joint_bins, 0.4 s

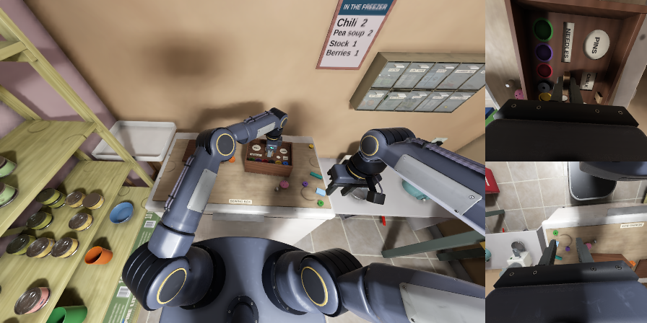R joints -14 -11 -15 121 -24 71 8, 291 -292 263, 0 0 -100, 0 100 0, 38. L joints -25 79 16 40 -34 76 -54, 585 -117 95, 0 0 -100, 99 -12 0, 11. Torso joints 582. Base. Head 2 53. Camera 47 1 737, 60 2 -80, 4 -100 0

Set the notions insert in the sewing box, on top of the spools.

128 130 127 128 128 126 128 89 128 129 128 127 128 128 128 0 128 128 128 128 128 128
